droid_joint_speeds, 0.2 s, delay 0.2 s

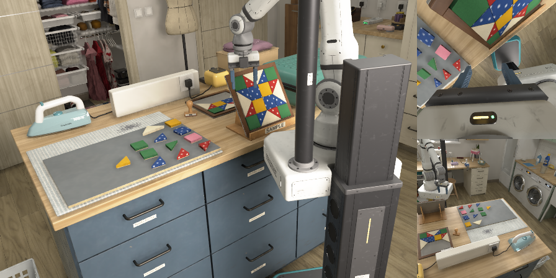R joints -42 1 128 0 50 50, 325 243 224, 0 0 -100, -14 -99 0, 69. Torso joints 594. Base. Camera -1004 498 683, 89 -7 -45, -12 -99 -8

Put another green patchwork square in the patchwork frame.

[0.02, -0.20, 0.15, 0.01, -0.01, -0.02, 0.37, 0.000, 0.085, 0.004, 0.60]
